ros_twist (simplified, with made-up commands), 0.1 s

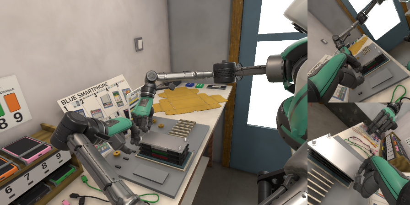R 569 11 98, 0 3 -100, -9 100 3, 3, tips 18 34 106, 18 58 108, 7 44 67, -10 42 59, -22 40 54. L 505 201 166, 0 -35 -94, 1 94 -35, 17, tips 15 -31 125, 23 -63 125, 6 -63 125, -10 -41 66, -21 -39 59. Base. Camera 198 558 494, 47 -79 -38, -87 -48 -9

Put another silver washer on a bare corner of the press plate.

right_twist: {linear: {x: -0.005, y: 0.008, z: -0.003}, angular: {x: 0.00, y: 0.00, z: 0.00}}
right_gripper: {position: 0.000}
right_thumb: {thumb_x: 0.001, thumb_y: -0.011, thumb_z: 0.011}
right_index: {index_x: 0.000, index_y: 0.019, index_z: 0.009}
right_middle: {middle_x: 0.000, middle_y: 0.000, middle_z: 0.000}
right_ring: {ring_x: 0.000, ring_y: 0.000, ring_z: 0.000}
right_little: {little_x: 0.000, little_y: 0.000, little_z: 0.000}
left_twist: {linear: {x: 0.000, y: 0.000, z: 0.000}, angular: {x: 0.00, y: 0.00, z: 0.00}}
left_gripper: {position: 0.017}
left_thumb: {thumb_x: 0.000, thumb_y: 0.000, thumb_z: 0.000}
left_index: {index_x: 0.000, index_y: 0.000, index_z: 0.000}
left_middle: {middle_x: 0.000, middle_y: 0.000, middle_z: 0.000}
left_ring: {ring_x: 0.000, ring_y: 0.000, ring_z: 0.000}
left_little: {little_x: 0.000, little_y: 0.000, little_z: 0.000}
cmd_vel: {linear: {x: 0.000, y: 0.000}, angular: {z: 0.00}}
